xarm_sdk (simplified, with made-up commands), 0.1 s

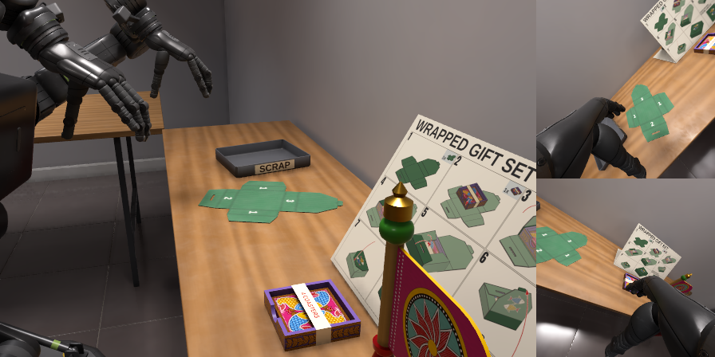R 419 -224 1027, 0 0 -100, 100 0 0, 96, tips 15 -12 123, 21 106 124, 4 106 125, -13 107 122, -28 104 102. L 471 132 1020, 0 0 -100, -100 0 0, 96, tips 15 12 123, 21 -106 124, 4 -106 125, -13 -107 122, -28 -104 102. Base. Camera 671 -927 1211, 0 94 -35, 100 0 -2
right.set_servo_cartesian([419.3, -224.3, 1026.7, -180.0, -0.2, 89.9])
right.set_gripper_position(850)
right.move_thumb(14.9, -12.0, 123.1)
right.move_index(21.1, 105.6, 124.3)
right.move_middle(3.9, 106.3, 125.3)
right.move_ring(-12.6, 106.7, 121.6)
right.move_little(-28.2, 104.3, 102.2)
left.set_servo_cartesian([471.1, 132.4, 1019.7, 180.0, 0.1, -90.0])
left.set_gripper_position(850)
left.move_thumb(15.1, 12.0, 123.1)
left.move_index(21.1, -105.7, 124.2)
left.move_middle(4.0, -106.2, 125.3)
left.move_ring(-12.5, -106.9, 121.5)
left.move_little(-28.1, -104.4, 102.2)
base.move(0.0, 0.0, 0.0)

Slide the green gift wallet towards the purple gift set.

right.set_servo_cartesian([420.2, -223.7, 1026.3, -179.9, -0.1, 89.9])
left.set_servo_cartesian([472.1, 133.2, 1019.1, 179.9, 0.0, -89.9])
base.move(11.5, 5.5, 4.1)
